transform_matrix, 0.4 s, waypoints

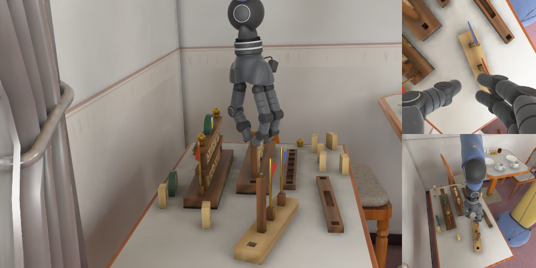R 749 -165 216, -4 6 -100, -51 86 7, 23, tips 0 -24 177, 15 22 178, -15 22 178. Base. Camera 978 855 541, -10 -95 -29, -99 12 -5
matrix: -0.859 -0.510 -0.044 0.749 -0.512 0.857 0.056 -0.165 0.009 0.070 -0.997 0.216; gripper: 0.023; thumb: 0.000 -0.024 0.177; index: 0.015 0.022 0.178; middle: -0.015 0.022 0.178
base: 0.000 0.000 0.000

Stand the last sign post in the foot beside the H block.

matrix: -0.888 -0.459 -0.030 0.765 -0.460 0.887 0.048 -0.078 0.005 0.057 -0.998 0.193; index: 0.015 0.022 0.179
